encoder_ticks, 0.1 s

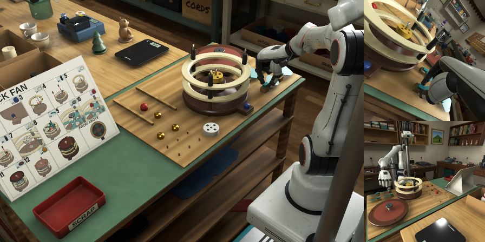R joints 48 -11 129 34 42 -89, 446 -275 47, 7 -10 -99, 100 -5 8, 5, tips 19 47 177, 22 84 179, 10 63 97, -15 59 86, -30 57 78. Torso joints 305. Base. Camera -240 860 883, 56 -54 -62, -71 -70 -3
2599,1918,3511,2430,2530,1039,5,19,47,177,22,84,179,10,63,97,-15,59,86,-30,57,78,305,0,0,2048

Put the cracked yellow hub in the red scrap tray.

2599,1918,3512,2431,2530,1039,12,20,42,177,21,89,179,9,61,101,-15,57,90,-30,55,81,305,0,0,2048
